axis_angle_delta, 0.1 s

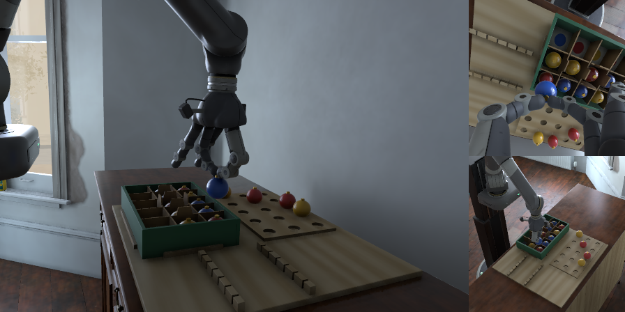R 523 -156 1111, 0 3 -100, -31 95 3, 3, tips 0 -16 158, 30 118 163, 0 11 160, -30 111 167. Base. Camera 261 -821 1277, 40 90 -17, 91 -40 5

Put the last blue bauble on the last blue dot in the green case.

position: -5.1 0.0 0.0; rotation: 0.37 0.92 -0.10 0.6; gripper: 0.0; thumb: 0.0 0.3 -0.1; index: 0.0 0.0 0.0; middle: 0.0 -0.4 -0.1; ring: 0.0 0.0 0.0
base: 0.0 0.0 0.0
